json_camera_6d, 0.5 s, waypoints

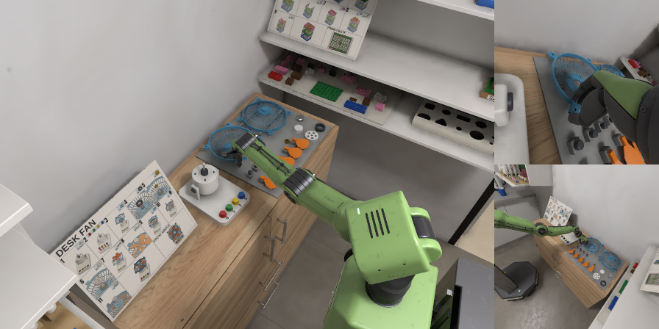R -35 -15 1612, 0 67 75, -19 -73 65, 22, tips 15 27 124, 23 63 125, 7 65 125, -10 40 64. Base. Camera 2041, 1 -67 -74
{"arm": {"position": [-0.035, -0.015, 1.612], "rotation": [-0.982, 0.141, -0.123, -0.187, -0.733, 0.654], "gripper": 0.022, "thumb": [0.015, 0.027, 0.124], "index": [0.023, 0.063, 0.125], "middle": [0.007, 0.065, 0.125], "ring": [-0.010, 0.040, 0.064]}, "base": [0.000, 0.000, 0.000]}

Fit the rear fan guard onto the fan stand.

{"arm": {"position": [-0.036, -0.023, 1.603], "rotation": [-0.984, 0.134, -0.118, -0.179, -0.730, 0.660], "gripper": 0.007, "thumb": [0.018, 0.051, 0.117], "index": [0.022, 0.052, 0.122], "middle": [0.006, 0.052, 0.120], "ring": [-0.010, 0.040, 0.059]}, "base": [0.000, 0.000, 0.000]}
